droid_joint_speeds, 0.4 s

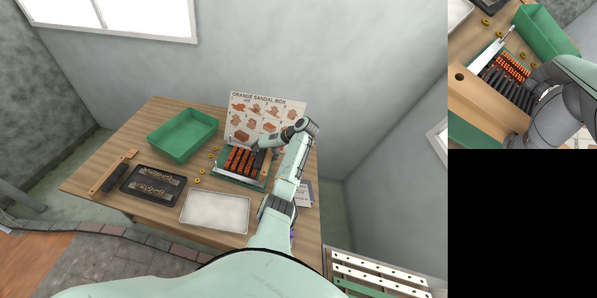R joints 0 41 71 39 -106 -85, 697 126 127, 11 1 -99, -10 99 0, 65, tips 19 14 149, 31 98 150, 8 98 150, -14 51 68. Torso joints 635. Base. Head 28 48. Camera 100 37 814, 59 31 -74, 47 -88 0

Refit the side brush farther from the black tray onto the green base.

[0.00, -0.06, -0.15, -0.03, 0.17, -0.14, 0.56, 0.000, 0.000, 0.000, 0.000, 0.000, 0.000, 0.000, 0.000, 0.000, 0.000, 0.000, 0.000, 0.000, 0.000, 0.000, 0.000, 0.00, 0.00]
